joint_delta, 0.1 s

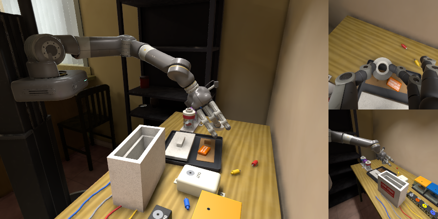R joints -46 88 -77 103 -40 -63 -135, 763 -84 136, 59 -12 -80, -16 -99 3, 33, tips 0 -31 176, 30 105 172, 0 25 178, -30 95 176. Torso joints 857. Base. Camera 477 -831 478, 7 93 -35, 100 -8 -1

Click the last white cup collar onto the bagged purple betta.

R447473498533506476459485t500508498i500495502m500488497r500499500 T496 B500500500
